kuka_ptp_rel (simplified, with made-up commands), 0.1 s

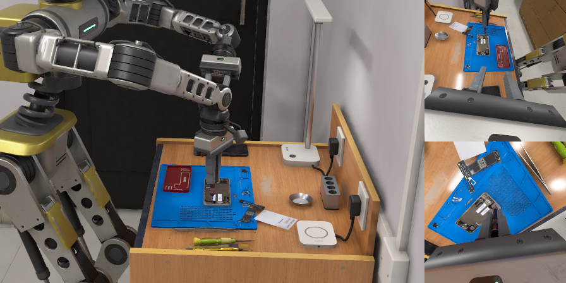R joints 94 20 -117 89 -86 64 84, 455 -79 80, 0 0 -100, -30 -95 0, 11. L joints 34 75 -44 105 -53 67 -78, 380 235 184, 0 -80 -60, -100 0 0, 40. Torso joints 389. Base. Camera 797 -1607 825, -20 90 -38, 97 23 3

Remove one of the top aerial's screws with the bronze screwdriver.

R: PTP_REL {A1 -0.30, A2 -0.27, A3 0.40, A4 -0.35, A5 -0.18, A6 0.65, A7 -12.03}
R: GRIP(0.0)
